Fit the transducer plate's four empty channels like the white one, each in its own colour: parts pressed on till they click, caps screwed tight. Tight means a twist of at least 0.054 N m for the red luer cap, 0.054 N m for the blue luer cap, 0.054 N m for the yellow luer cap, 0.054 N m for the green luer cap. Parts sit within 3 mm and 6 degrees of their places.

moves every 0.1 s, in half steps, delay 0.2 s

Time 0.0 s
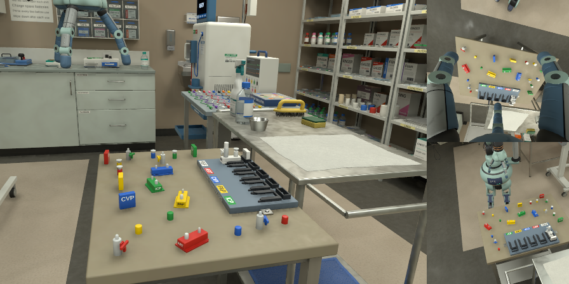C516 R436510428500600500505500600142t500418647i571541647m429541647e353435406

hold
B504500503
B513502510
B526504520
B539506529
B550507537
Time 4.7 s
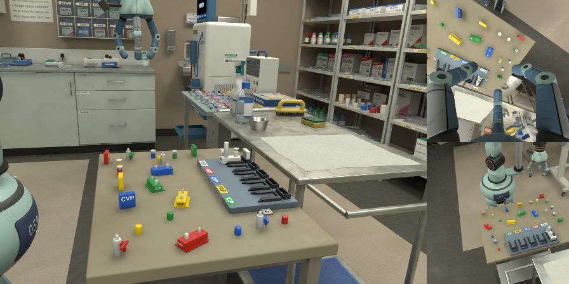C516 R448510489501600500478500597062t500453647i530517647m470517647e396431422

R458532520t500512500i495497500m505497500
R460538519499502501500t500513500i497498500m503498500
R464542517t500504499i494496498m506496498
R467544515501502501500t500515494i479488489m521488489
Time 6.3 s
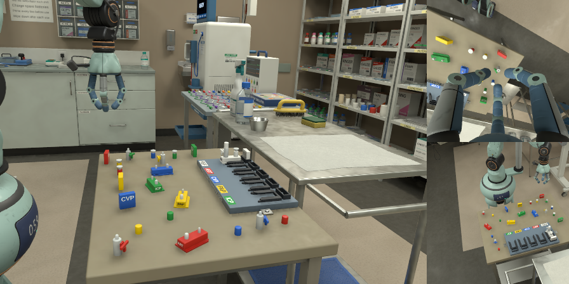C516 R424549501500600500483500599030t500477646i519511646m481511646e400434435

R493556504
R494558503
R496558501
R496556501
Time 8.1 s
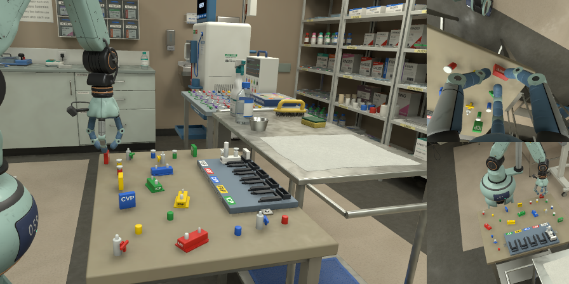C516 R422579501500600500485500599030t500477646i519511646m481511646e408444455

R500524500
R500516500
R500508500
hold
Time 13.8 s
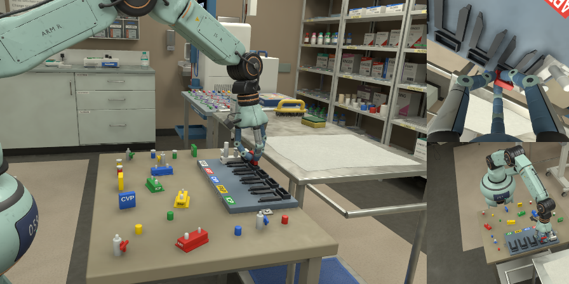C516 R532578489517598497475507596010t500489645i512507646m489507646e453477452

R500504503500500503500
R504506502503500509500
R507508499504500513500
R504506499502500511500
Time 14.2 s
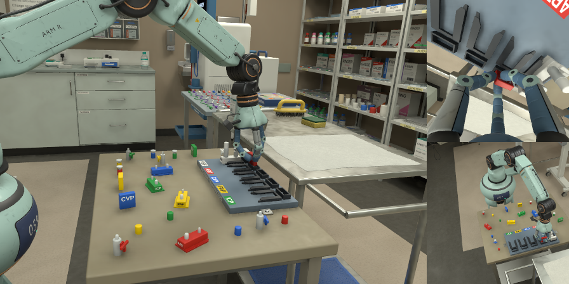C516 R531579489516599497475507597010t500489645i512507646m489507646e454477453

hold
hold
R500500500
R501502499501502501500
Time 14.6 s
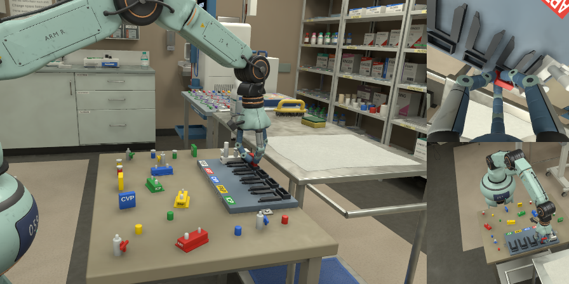C516 R532580489510600499474504597010t500489645i512507646m489507646e456481452

R506506497502502511500
R509510497505500520500
R507510499505500517500
R504506499t500504499i491496496m509498496
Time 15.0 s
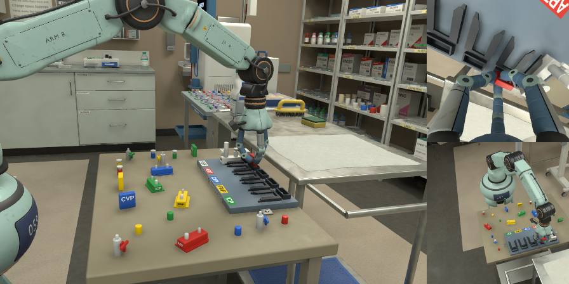C516 R532580489504600500475501597010t500489645i512507646m489507646e457484452

Rt500501500i497499499m503499499
Rt500499500i501501500m499500500
Rt500497500i503502500m497501500
Rt500495500i504502500m496503500
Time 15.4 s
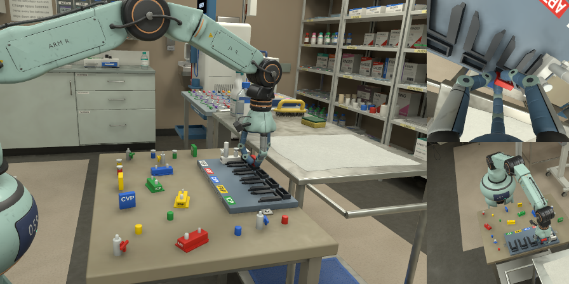C516 R533581489499600502475498597011t500488646i512507646m488507646e460489451

Rt500493500i505503500m495503500
Ri503502500
hold
hold
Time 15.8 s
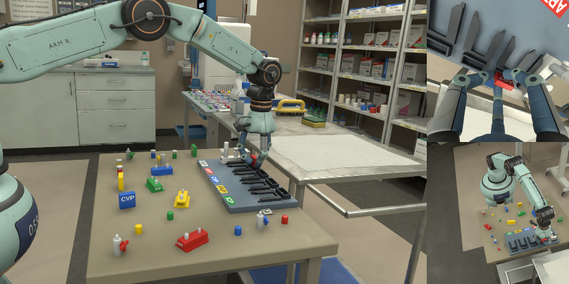C516 R533582489499600502475498597022t500482646i517510646m484510646e460489451

hold
R500478500
R496456498t500497500i502501500m498501500
R482436487500502500500
R460432472500504500500t500497501
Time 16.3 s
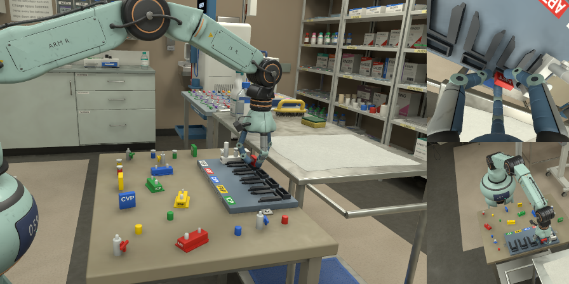C516 R533580489499600502475498597025t500480646i518510646m482510646e460488451

R431454450500508500500
R409482432499510501500
R399498425499510501500
R398500423499512501500
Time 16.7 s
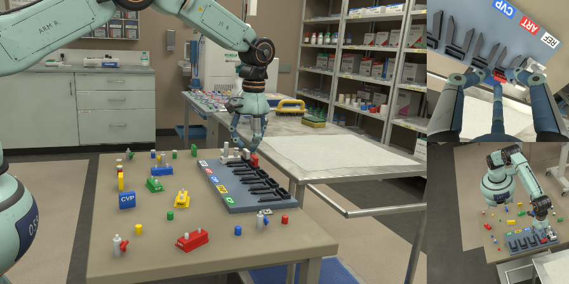C516 R524568483500600502478498598030t500477647i519511646m480511646e453471446

R396500425499512501500
R398500426499510501500
R396500425499510501500
R398500423499512501500
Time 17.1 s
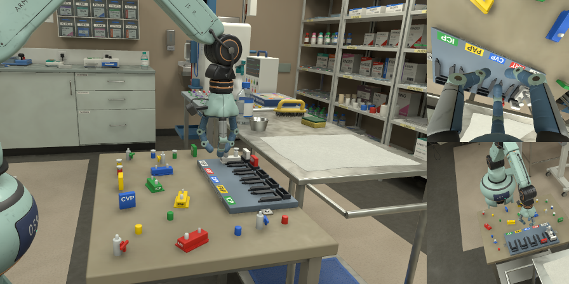C516 R502567467500600502486498599030t500477647i519511646m480511646e439453437

R398500423499512501500
R399500425499510501500
R398500426499510501500
R402504428497510503500
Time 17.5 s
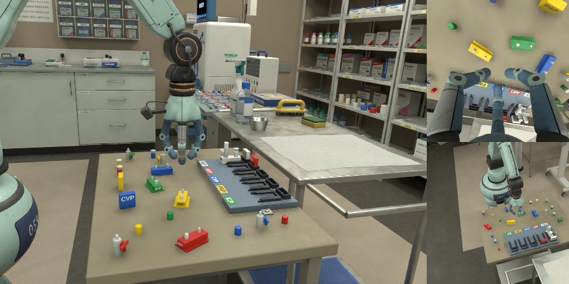C516 R480568450501600502495498600030t500477647i520511646m480511646e424441429

R418526440497510503500
R440548457499508501500
R470552476
R490542493
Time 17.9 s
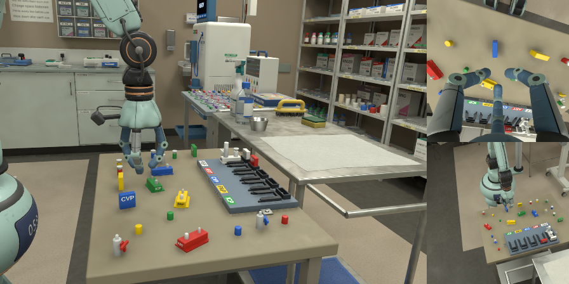C516 R460570436501600501502499600030t500477647i520511646m480511646e412435422

R500524500
R500508500
hold
R500500500
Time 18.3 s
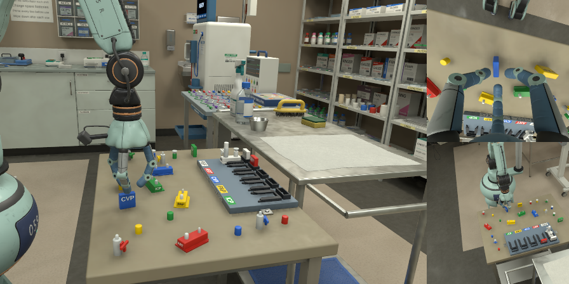C516 R456579433500600501504499600030t500477647i520511646m480511646e419438423

hold
hold
hold
R503506497
R506512497500498500500
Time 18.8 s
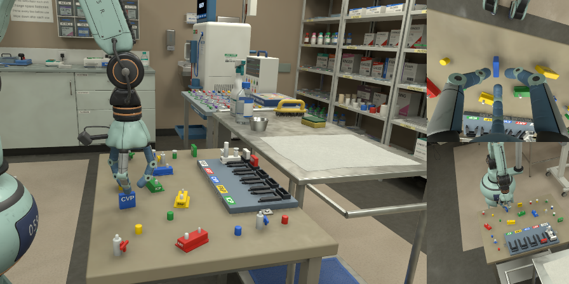C516 R456579433500600501504499600030t500477647i520511646m480511646e419438423

R504518499
R503522500
R500522500
R500520500
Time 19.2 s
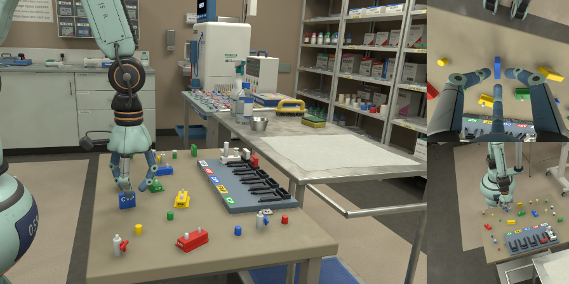C516 R456582432500600501503499600030t500477647i520511646m480511646e422439424

R500514500
R500508500
hold
hold
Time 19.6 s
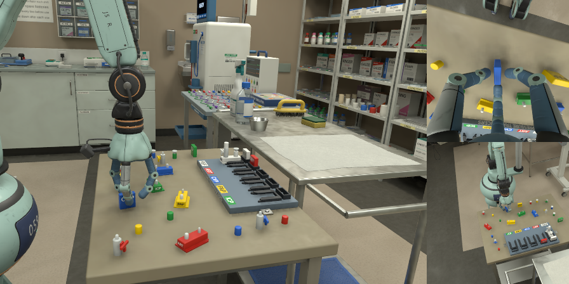C516 R457585433500600501503499600030t500477647i520511646m480511646e426442425

Rt500506499i497498500m504498500
Rt500506499
Rt500505500i497498500m504498500
Rt500504500i497498500m504497500
Rt500504500i497498500m504497500
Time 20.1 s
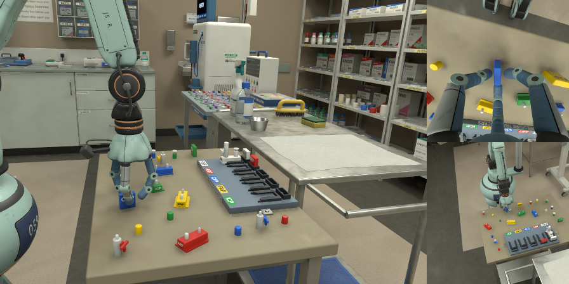C516 R456586432500600501503499600024t500481646i518510646m483510647e426442425

Rt500504500i497498500m504497500
Rt500504500i496498500m504498500
Rt500504500i496498500m505498500
Rt500501499i498499499m503498498
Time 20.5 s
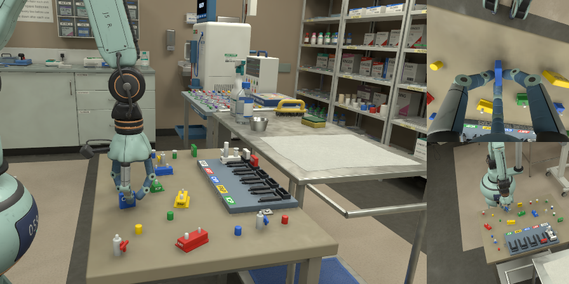C516 R456586432500600501503499600015t500486646i515508646m487507647e426442425

Rt500504497i494496496m507496495
Rt500508495i490494493m510494493
Ri490494494m509495495
hold
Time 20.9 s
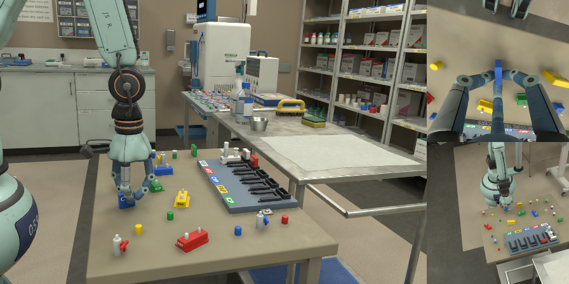C516 R456586432500600501503499600011t500487646i513508646m490506646e426442425

Rt500507497m508496496
Ri492494495
hold
hold
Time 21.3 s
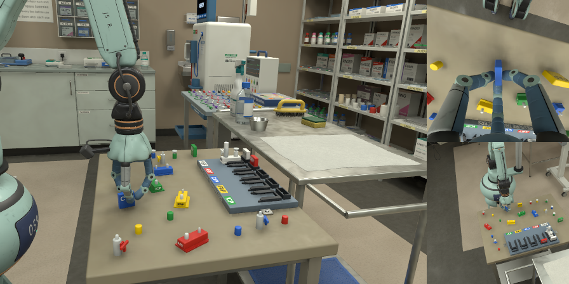C516 R456586432500600501503499600010t500488646i512508645m490505645e426442425

R501480501
R508460503500504500500
R536448518501526499500
R567452536502550496500
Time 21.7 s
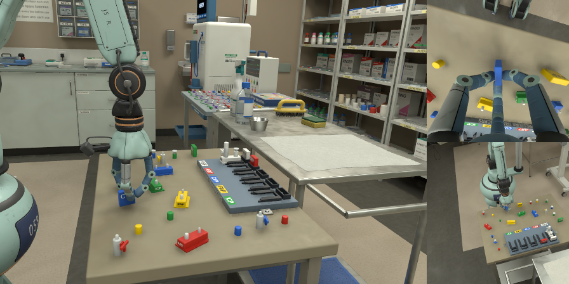C516 R457583433500600501504499600010t500488646i513507645m490505645e425441425

R590470549500564494500
R603490554500568494500
R609500557502568493500
R607500556503568492500
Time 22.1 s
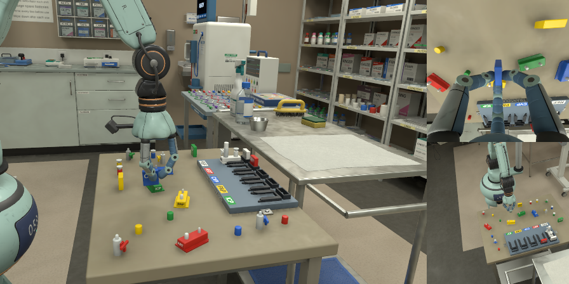C516 R472574440504600500540499592010t500488646i513507645m490505645e422439425

R604500556505568490500i492493495m507496496
R607502558506570492500
R607502558506570492500
R607502556507568490500
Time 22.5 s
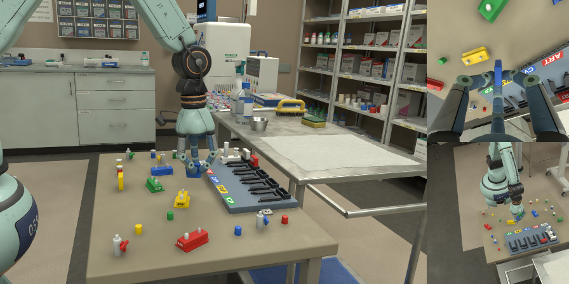C516 R495574452509600499580494560010t500488646i513507645m490505645e433447432

R607500556509568489500
R604500556509568489500
R600502554507564490500
R588504547509554492500
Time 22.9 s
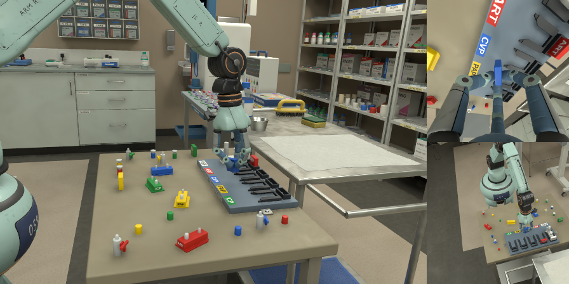C516 R519574465514599498598487513010t500488646i513507645m490505645e445459438

R560510532507538493500
R531516515504522496500
R513512505
hold
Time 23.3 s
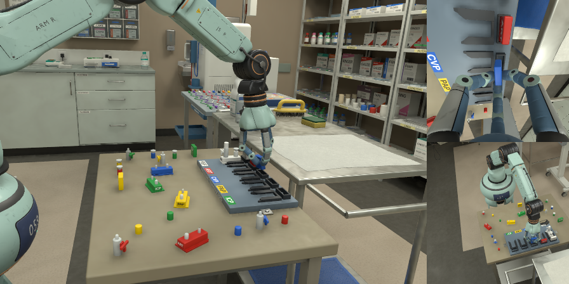C516 R535576473517599497596483477010t500488646i513507645m490505645e454472444

R500502500500500497500
hold
Rt500508496i492492495m506496497
hold
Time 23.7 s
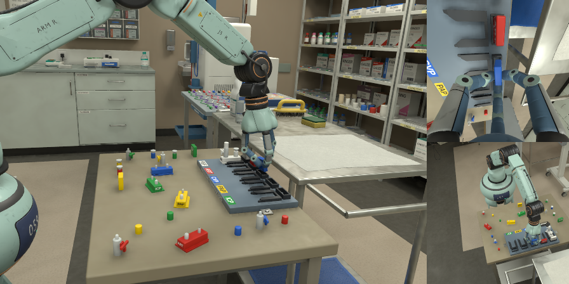C516 R536577473518598497595482475010t500488646i513507645m490505645e455474445

hold
R499502499500502500500t500506497i495495497m502498499
R497504500500504500500
R496504501
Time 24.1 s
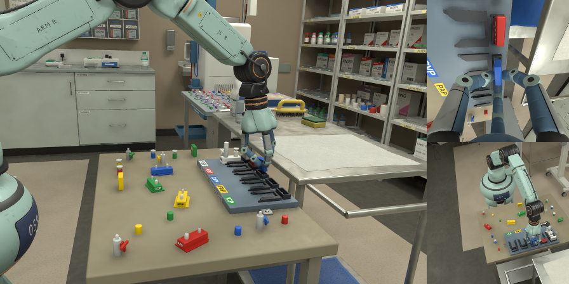C516 R536577473518598497595482475010t500488646i513507645m490505645e455474445

R494504503
R497504503
R500506503500500503500
R504508499502500511500
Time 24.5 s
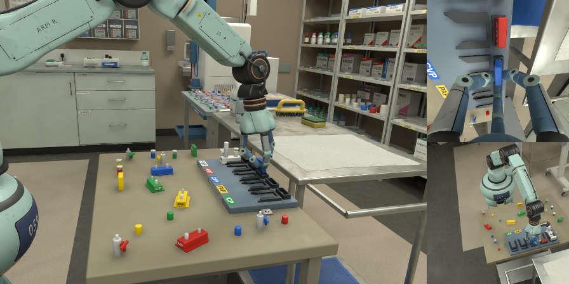C516 R535578473518598496595482474011t500488646i513507646m490506646e455474445

R509508497504502516500
R507506499502502511500
R501502499501500504500
hold
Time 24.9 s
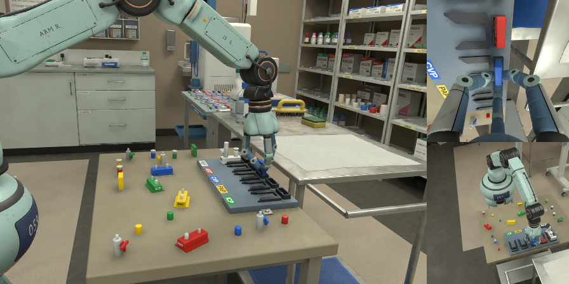C516 R536580473511599498596489472011t500488646i513507646m489506646e457477445

hold
R507506499504500513500
R511510498506500524500
R509512497505500520500i494493496
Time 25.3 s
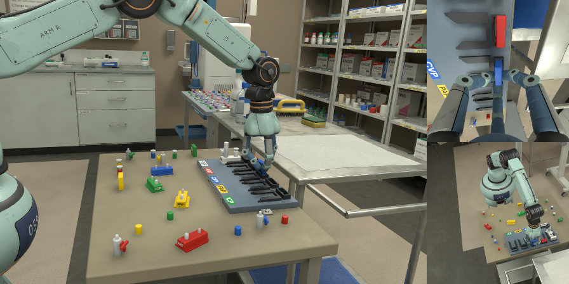C516 R536580473509600499596491473011t500488646i513507646m489506646e458478445

Rt500505498i496495498m502499500
R499502501t500502499i499498499m501500500
Rt500499500i501501500m499501500
Rt500497500i503502500m497501500
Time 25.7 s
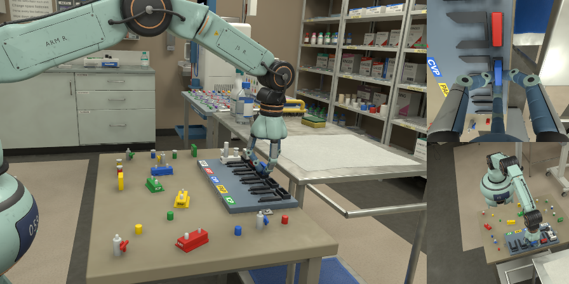C516 R537581473497600502596503473011t500487646i513507646m489506646e463487444

Rt500495500i504502500m496502500
Rm496502500
Rt500497500i501500500m496502500
Rt500498500i500500501m497502500
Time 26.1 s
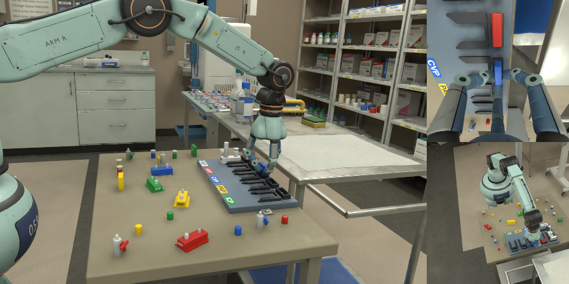C516 R537582473498600502596503473018t500483646i517509646m487507646e463487444

Rt500498500
Ri500501500m498501500
Rt500499501
hold
Ri501500500
R500496500
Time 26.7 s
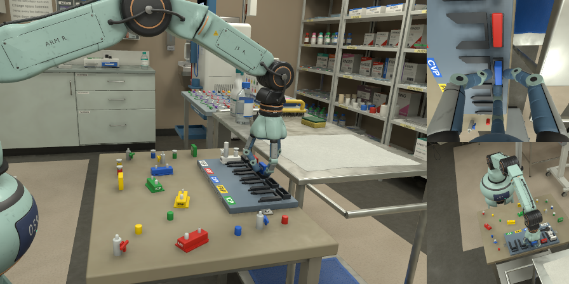C516 R537582473498600502596503473025t500480647i517510646m482510646e463487444

R500480500
R500458500t500497500i502501501m498502501
R496428498
R482412495i502501500
R444434490
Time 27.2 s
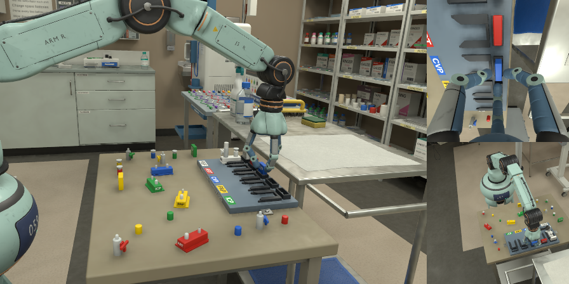C516 R537577473498600502596503473026t500479647i518510646m482510646e462485443

R403472482500500500500
R385492477
R380496475
R382500477500502500500
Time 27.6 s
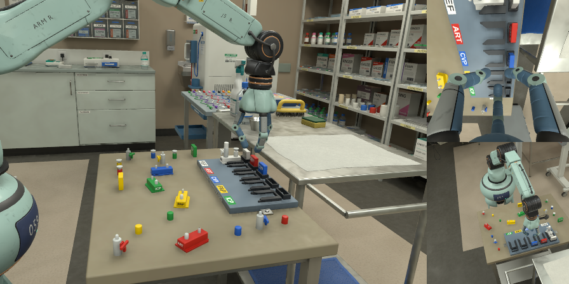C516 R525564471498600502596502473030t500477647i520511646m480512647e452468441

R383500478
R383500478499500501500
R382500477497500500500
R382500477
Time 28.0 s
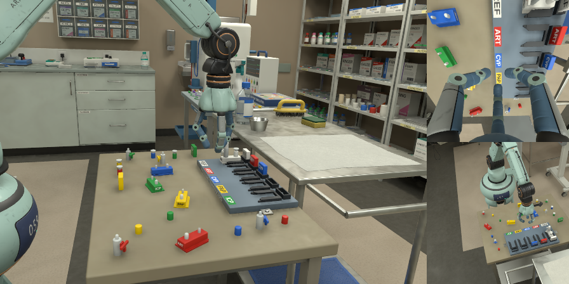C516 R500564466500600502596501472030t500477647i520511646m480512647e436450436

R382500477
R383500478
R385500477
R385502477
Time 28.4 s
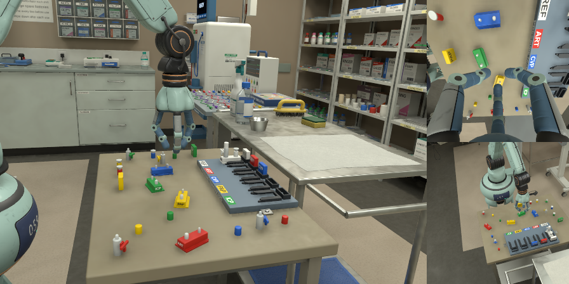C516 R474564461501600501596500472030t500477647i520511646m480512647e420440431

R392512478500500500500
R421540486
R458568493499502501500
R484566498
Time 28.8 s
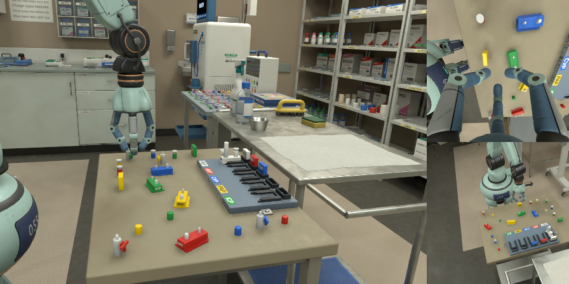C516 R450565457501600501596499472030t500477647i520511646m480512647e406433426

R497546500
R499522499
R499508499
hold
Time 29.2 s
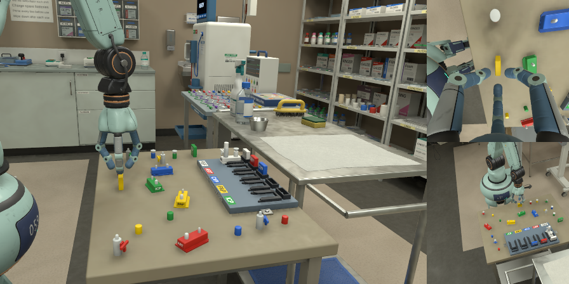C516 R444578456501600500596499471030t500477647i520511646m480512647e413437432

hold
hold
R501504499
R504510496
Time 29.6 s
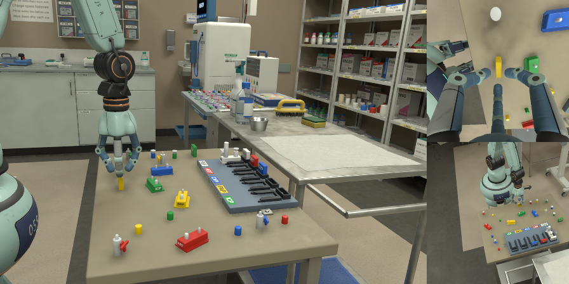C516 R444579456501600500596499471030t500477647i520511646m480512647e414437432

R503518497500498500500
R501524499
R501524501
R500520500
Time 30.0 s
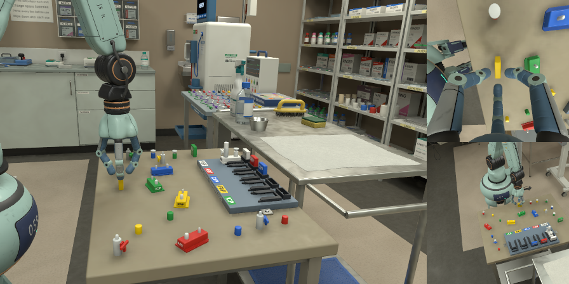C516 R444581455501600500596499472030t500477647i520511646m480512647e417439433

R500514500
R500508500
hold
hold
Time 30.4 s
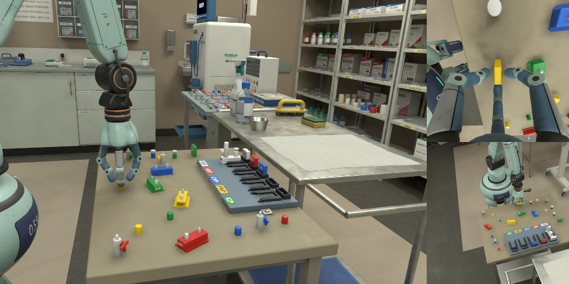C516 R444585455501600500596499472030t500477647i520511646m480512647e421441436

Rt500506499i496498500m505497499
hold
Rt500505500i496498500m505497500
Rt500504500i496498500m504498500
Rt500504500i496498500m504498500
